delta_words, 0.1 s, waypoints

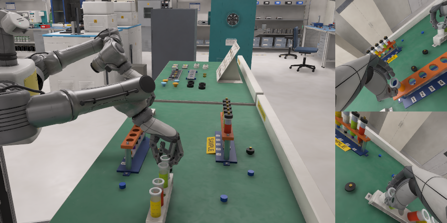R -7 456 851, 0 100 0, 99 0 -14, 19, tips 15 31 134, 26 64 136, 6 68 135, -11 47 60. L -111 389 1200, 0 100 0, -99 0 14, 32, tips 15 -27 134, 26 -74 135, 7 -75 135, -11 -43 71. Base. Camera 567, 0 33 94, 100 0 0

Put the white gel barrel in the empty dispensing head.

R up 30 tipaway 0 close 14t502516495i498490497m500495497r500500500 L up 10 away 5 open 1t500500500i500500500m500500500r500500499 B500500500
